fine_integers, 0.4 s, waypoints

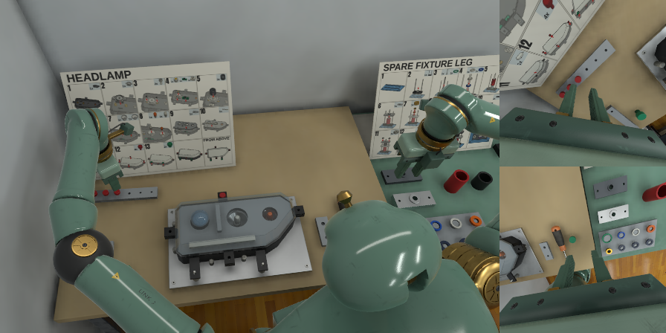R 376 -281 208, 1 -1 -100, -23 -97 0, 32. L 665 368 88, -1 0 -100, -96 -26 1, 24. Base. Camera 72 259 902, 52 -24 -82, -37 -93 4
37564,-28109,20848,31150,-3639,238,3249,66456,36798,8845,24902,-19042,-140,2441,0,0,0

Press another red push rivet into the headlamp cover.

37579,-28134,20829,31150,-3638,225,3249,66857,37378,7255,24843,-19239,-208,2440,1,0,0
